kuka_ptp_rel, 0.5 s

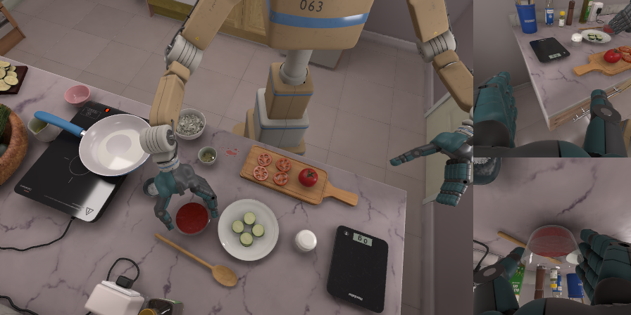R joints 22 39 70 -124 65 57, 651 -443 62, 52 24 -82, -41 91 1, 108, tips 0 -68 180, 43 66 184, 14 66 184, -14 66 184, -43 66 184. L joints 8 41 85 91 -58 28, 580 326 108, 56 -64 -52, -74 -67 3, 156, tips 0 97 180, 43 -93 183, 14 -93 183, -14 -93 183, -43 -93 183. Torso joints 671. Camera 897 -348 879, -47 7 -88, 6 100 5

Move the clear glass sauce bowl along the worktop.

R: PTP_REL {A1 0.10, A2 -0.08, A3 -0.23, A4 -0.03, A5 -0.07, A6 -0.13}
R: GRIP(114.7)
R: SET_thumb({thumb_x 0.0, thumb_y -22.1, thumb_z -0.3})
R: SET_index({index_x 0.0, index_y 12.5, index_z -0.3})
R: SET_middle({middle_x 0.0, middle_y 12.0, middle_z -0.3})
R: SET_ring({ring_x 0.0, ring_y 12.9, ring_z -0.3})
R: SET_little({little_x 0.0, little_y 12.0, little_z -0.3})
